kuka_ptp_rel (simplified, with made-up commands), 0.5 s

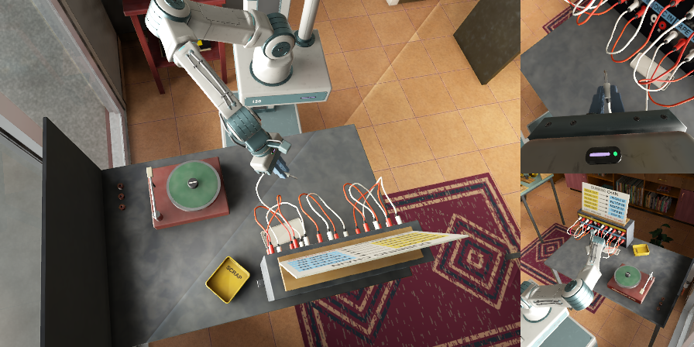R joints 79 60 90 117 -43 46 -34, 527 -36 124, 29 50 -82, 86 -51 0, 11. Torso joints 393. Camera 882 -194 1020, -37 9 -93, 12 99 5

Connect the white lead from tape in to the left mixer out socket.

PTP_REL {A1 -1.93, A2 -9.49, A3 -5.88, A4 -4.61, A5 0.58, A6 -8.28, A7 15.71}
GRIP(0.0)
